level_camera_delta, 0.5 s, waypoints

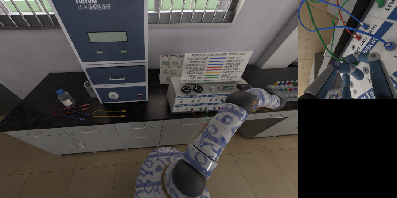R 642 629 481, -3 87 50, -3 -50 87, 14, tips 0 28 103, 7 0 126, -9 0 126. Base. Head -5 47. Camera 749, 0 73 68, 100 0 0

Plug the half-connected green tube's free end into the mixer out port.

R491556511496500515499t500500500i485500488m516500488 B500500500
